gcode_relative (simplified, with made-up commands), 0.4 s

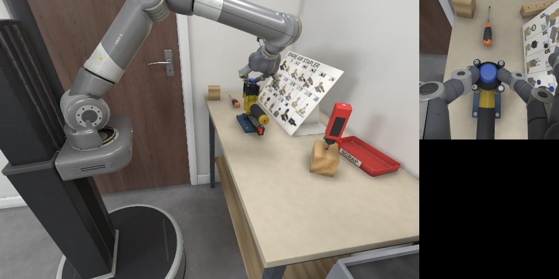R 686 109 1031, 7 69 -72, 99 -12 -1, 25, tips 0 -26 176, 30 95 176, 0 22 178, -30 95 176. Base. Camera 273 -681 1295, 22 81 -54, 96 -27 -1

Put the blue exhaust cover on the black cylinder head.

G91 G1 X0.4 Y0.0 Z-5.3 A0.0 B0.0 C0.0 S10.1
